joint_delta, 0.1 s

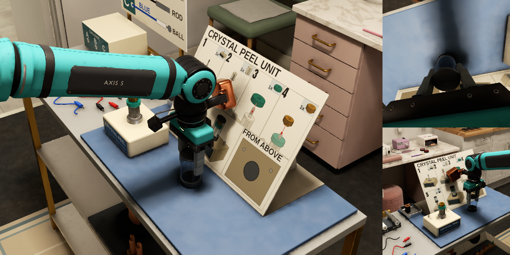R joints 22 -3 113 0 70 -2, 565 -200 70, 0 0 -100, 33 94 0, 50. Camera -167 -750 820, 65 49 -58, 60 -80 0

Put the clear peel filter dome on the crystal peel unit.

R497495484500522498490
